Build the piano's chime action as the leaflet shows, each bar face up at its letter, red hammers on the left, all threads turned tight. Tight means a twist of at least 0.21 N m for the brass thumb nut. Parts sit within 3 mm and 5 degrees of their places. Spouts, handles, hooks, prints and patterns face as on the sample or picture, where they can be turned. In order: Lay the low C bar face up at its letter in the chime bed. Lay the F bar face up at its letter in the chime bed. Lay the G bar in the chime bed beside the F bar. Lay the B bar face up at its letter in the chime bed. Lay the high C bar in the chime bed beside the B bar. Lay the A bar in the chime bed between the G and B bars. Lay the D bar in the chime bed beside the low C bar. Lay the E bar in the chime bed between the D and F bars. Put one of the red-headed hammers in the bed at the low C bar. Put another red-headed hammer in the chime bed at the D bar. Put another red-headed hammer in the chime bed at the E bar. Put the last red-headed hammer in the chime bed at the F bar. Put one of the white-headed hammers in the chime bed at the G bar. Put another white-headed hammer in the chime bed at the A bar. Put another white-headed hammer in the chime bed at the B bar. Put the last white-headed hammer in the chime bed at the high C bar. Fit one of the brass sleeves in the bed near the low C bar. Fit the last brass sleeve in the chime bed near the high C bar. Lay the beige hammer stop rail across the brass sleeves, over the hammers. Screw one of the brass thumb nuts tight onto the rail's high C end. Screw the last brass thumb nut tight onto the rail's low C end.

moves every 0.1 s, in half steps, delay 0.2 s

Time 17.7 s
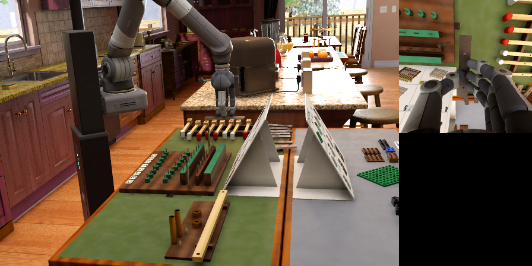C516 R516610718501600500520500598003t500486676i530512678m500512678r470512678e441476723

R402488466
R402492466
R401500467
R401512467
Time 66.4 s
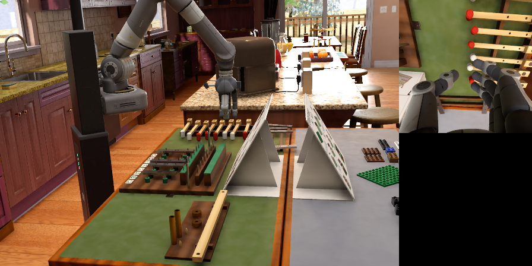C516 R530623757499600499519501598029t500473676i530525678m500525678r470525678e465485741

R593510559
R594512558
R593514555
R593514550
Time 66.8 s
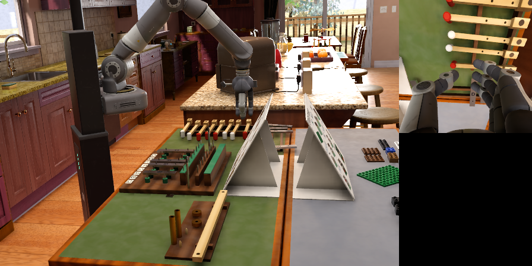C516 R548625769499600500518501598029t500473676i530525678m500525678r470525678e475494745

R591516547
R581516539
R566516530
R546514521
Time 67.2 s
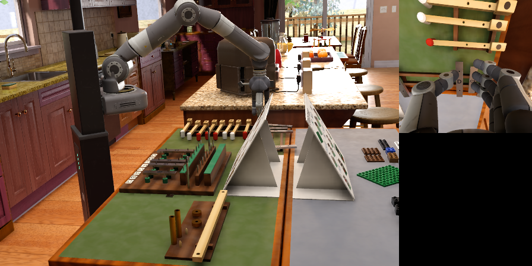C516 R570629781499600500518501598029t500473676i530525678m500525678r470525678e491513755

R526512510
R513508505
hold
hold
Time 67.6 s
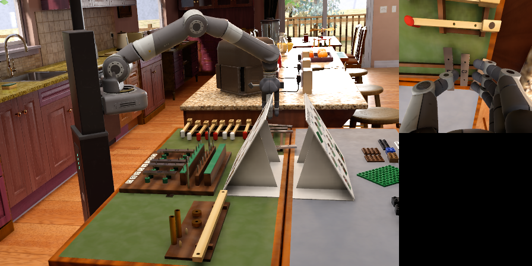C516 R579632785499600500518500598029t500473676i530525678m500525678r470525678e495521758

hold
R501500498
hold
hold
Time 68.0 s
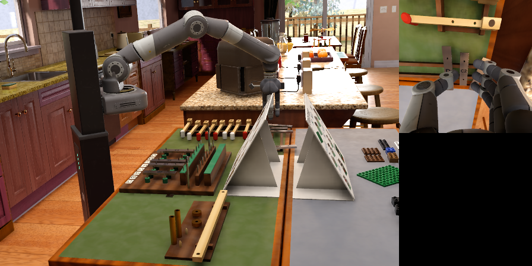C516 R579632786500600500518500598029t500473676i530525678m500525678r470525678e495521758

hold
R507508499t500505500i500494500m500495500r500495500
R515520497
R519536495t500505500i500494500m500495500r500495500
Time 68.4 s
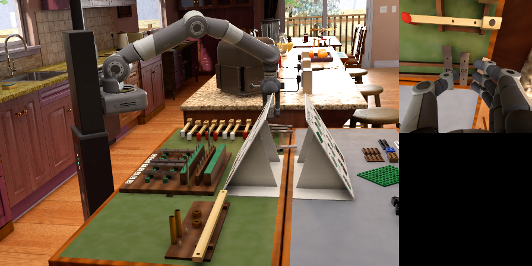C516 R580632786500600500518500598029t500473676i530525678m500525678r470525678e495521758

R520542493t500505500i500494500m500495500r500495500
R516540495t500505500m500495500r500495500
R508532498t500502499i500498499m500499499r500499499
R502522501t500507498i500496499m500497499r500496499
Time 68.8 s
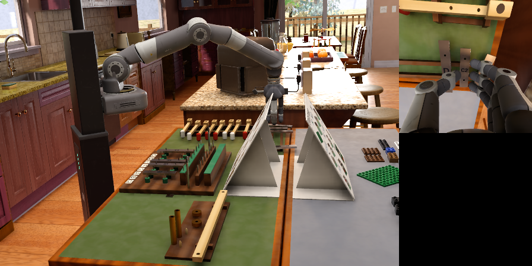C516 R584640784500600500518500598017t500479676i530517679m500519678r470519678e498528758

R500514500t500502500i500498500m500499500r500498500
R500508500t500506498i500496499m500496499r500496499
Rt500510496i500495498m500494498r500494498
Rt500499501i500502500m500500501r500501500
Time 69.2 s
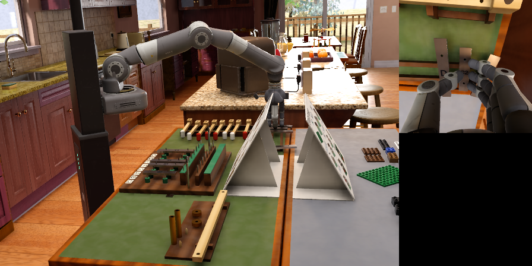C516 R585645784500600500518500598010t500483675i530514678m500516678r470515678e499533759

Rt500496502r500502501
Ri500504501
Rt500501501i500497501m500497500r500498501
Rt500504501m500495500r500496501
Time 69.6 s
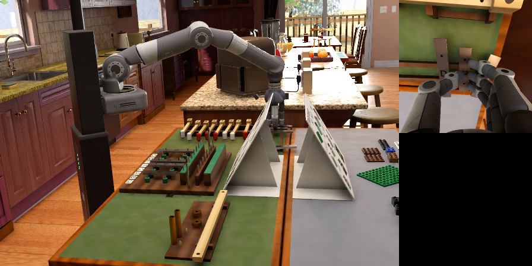C516 R585645784500600500518500598008t500484675i530515678m500515678r470515678e499533759

Ri500495500m500495500r500495500
Rt500505500i500494500m500495500r500494500
Rt500503499i500498499m500498499r500498499
Rt500508496i500496498m500496498r500496498
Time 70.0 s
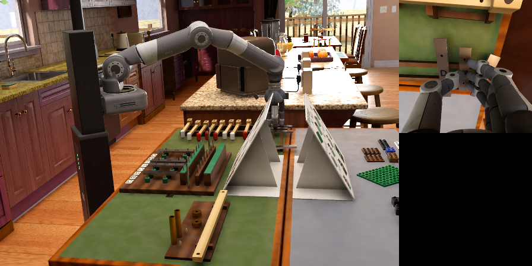C516 R585644784500600500518500598003t500486676i530512679m500512679r470512679e499532759

Rt500513493i500493496m500493496r500493496
Rt500515492i500492496m500492496r500492496
Rt500515493
R500500500m500492497
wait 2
R500498500
R500494500
R500488500
R500480500
R500474500
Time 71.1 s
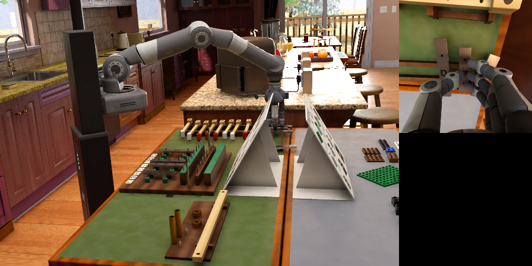C516 R585643784500600500518500598003t500486676i530512678m500512678r470512678e499532759

R500476500
R500484500
R500492500
R500496500
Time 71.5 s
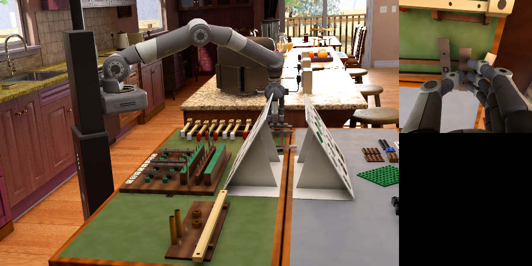C516 R584639784500600500518500598003t500486676i530512678m500512678r470512678e498530759

hold
hold
R497486496
R493472492500504500500
R480454475500514500500
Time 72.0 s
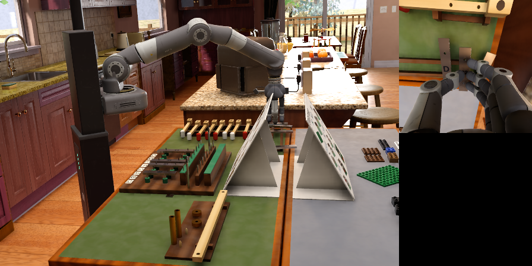C516 R585638784500600500518500598003t500486676i530512678m500512678r470512678e498529759

R462446458500524500500
R452448443500532500500
R446456437502538501500
R447466436501538503500
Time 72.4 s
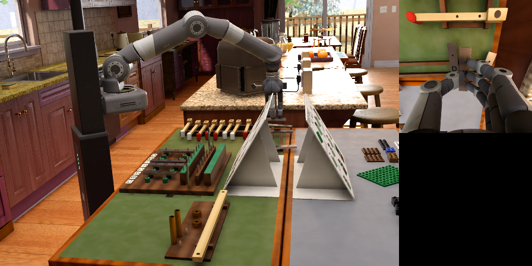C516 R580630779501600500528500596003t500486676i530512678m500512678r470512678e493518755

R447470436499538502500
R447474436499538502500e458448469
R444476436499538502500
R445480435499538502500
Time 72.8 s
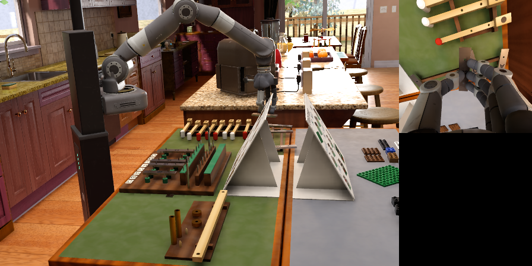C516 R568622765501600500554500584003t500486676i530512678m500512678r470512678e484503748

R446482437502536501500
R447484436502536501500
R446484433499538502500
R447486436499538502500
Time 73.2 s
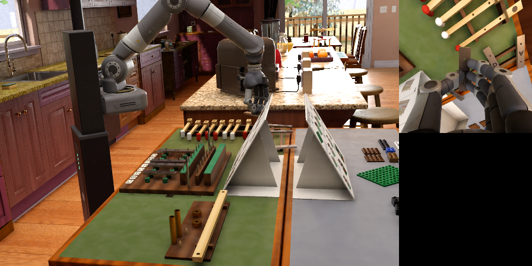C516 R556617751501600500576499565003t500486676i530512678m500512678r470512678e474493743

R447488440499538502500
R445488435499538502500
R445488435500536500500
R445490435500536500500
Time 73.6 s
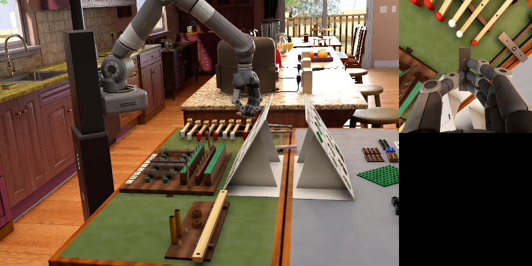C516 R544614737500600500591500541003t500486676i530512678m500512678r470512678e465485740

R446492437499538502500
R449492437501538503500
R447492436501538503500
R445494435500538500500
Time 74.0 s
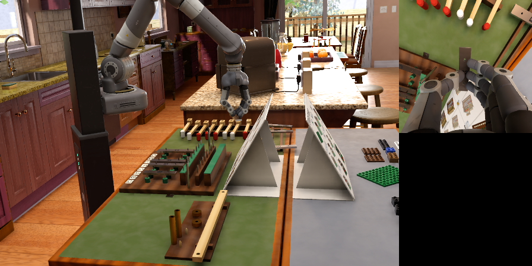C516 R531612721500600500600500509003t500486676i530512678m500512678r470512678e455479737

R446494437500538500500
R446496437499536502500
R447496436499536502500
R447498436499538502500
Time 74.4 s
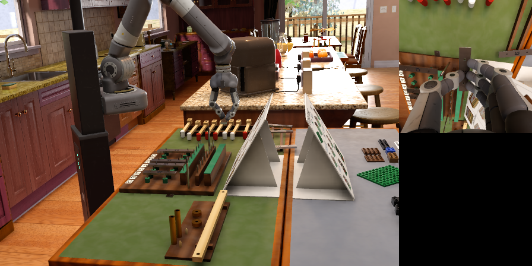C516 R519610707500600500598500480003t500486676i530512678m500512678r470512678e449476735

R445498435500538500500
R444500436500538500500
R446500437499538502500
R449502437499536502500
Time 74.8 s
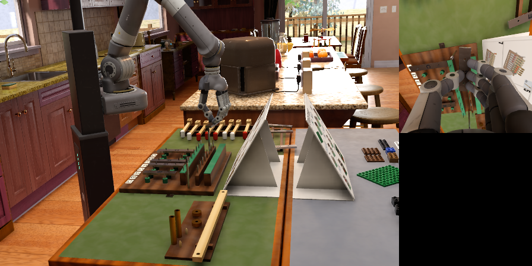C516 R508610694500600500590500456003t500486676i530512678m500512678r470512678e446475733

R447502436500536500500
R445502435500538500500
R445504435497538501500
R447506436497538501500
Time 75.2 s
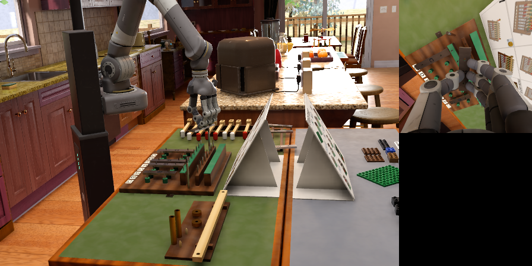C516 R495611678500600501571500430003t500486676i530512678m500512678r470512678e442475729

R448508438500538500500
R447508436500536500500e494508469
R445510435500536500500
R444512436499538502500
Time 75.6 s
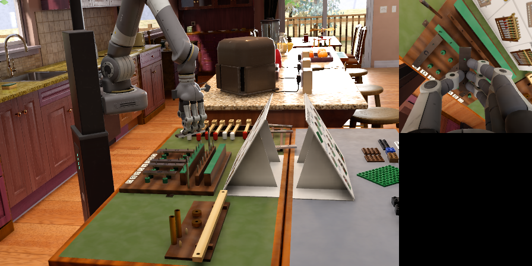C516 R485612666500600500551500414003t500486676i530512678m500512678r470512678e442476725

R446514437499538502500
R449518437498538499500
R447522436498538499500
R445528435500536500500
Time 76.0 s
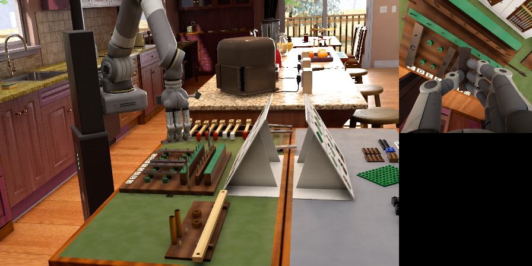C516 R473615652500600500525500403003t500486676i530512678m500512678r470512678e442479718

R448534438500536500500
R451542445497534501500
R459544454497528501500
R474544469498518499500
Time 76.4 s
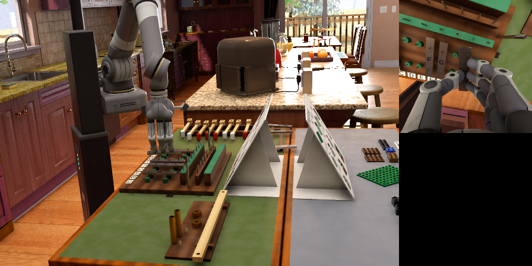C516 R461621638500600501496501400003t500486676i530512678m500512678r470512678e444484708

R484540480498510499500
R493530492
R498518499500502500500
R500508500
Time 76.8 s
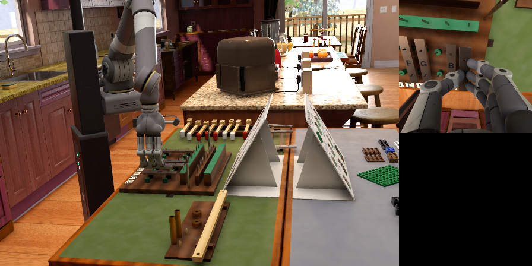C516 R454631630500600500481500402003t500486676i530512678m500512678r470512678e446491699

hold
hold
hold
hold
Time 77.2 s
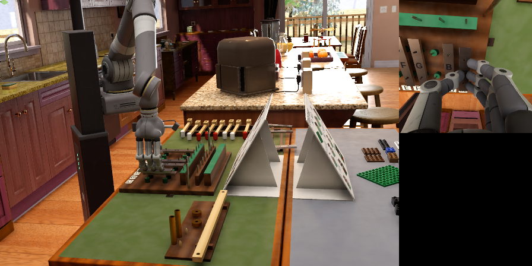C516 R454633629500600500480500402003t500486676i530512678m500512678r470512678e446493697

R502506501
R502512501
R502516501
R501516498
R500516500
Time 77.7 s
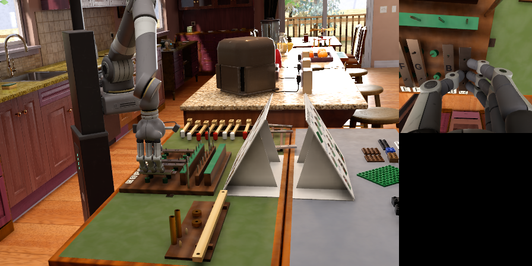C516 R454635630500600500480500402003t500486676i530512678m500512678r470512678e447493697

R500516500
R500514500
R500510500
hold
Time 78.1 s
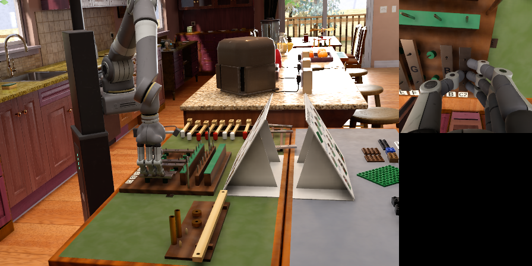C516 R454639630500600500480500402003t500486676i530512678m500512678r470512678e448496694

hold
R500500500
hold
Ri500492497r500492497
Rt500509496i500497498m500497498r500497498
Rt500497498i500506499m500506499r500506499
Rt500489500i500511500m500511500r500511500
Rt500487500i500512500m500512500r500512500
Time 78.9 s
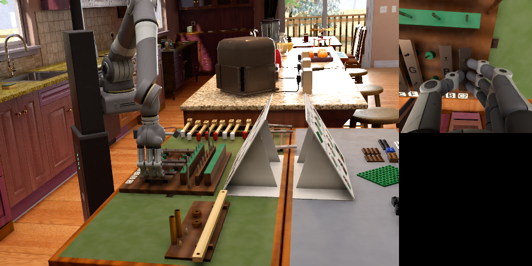C516 R454640630500600500480500402004t500486675i530513678m500513678r470513678e448496694

Rt500490501i500508501m500508501r500508501
hold
Ri500501500
hold
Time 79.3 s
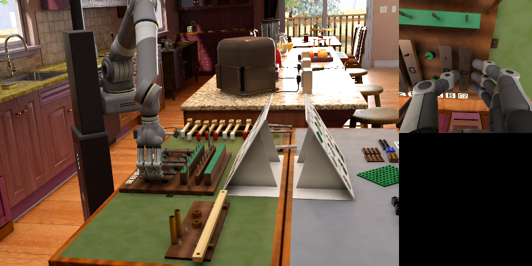C516 R454640630500600500480500402027t500474676i530524678m500524678r470524678e448496694

hold
R500496500
R502486501
R504474505
R515454518
R527438534500502500500
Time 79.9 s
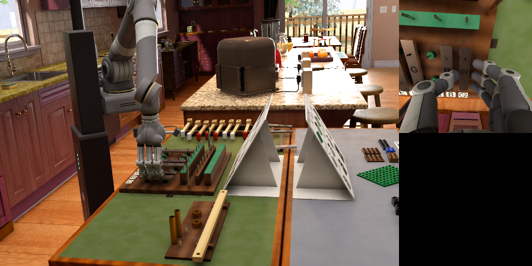C516 R455637630500600500480500402027t500474676i530524678m500524678r470524678e448494696

R542436551
R555444565500504500500
R563456572
R565464576502502501500
